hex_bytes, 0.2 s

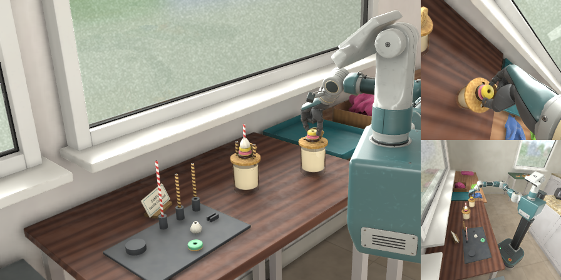R 315 654 1680, 8 100 5, -58 0 81, 20, tips 15 22 125, 15 71 126, 6 43 72, -10 41 64, -21 39 58. Base. Camera 816, -2 37 93, 100 6 0

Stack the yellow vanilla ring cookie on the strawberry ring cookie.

800800800800800800CFD8007F38037FF811804800800800800800800800800800800800800
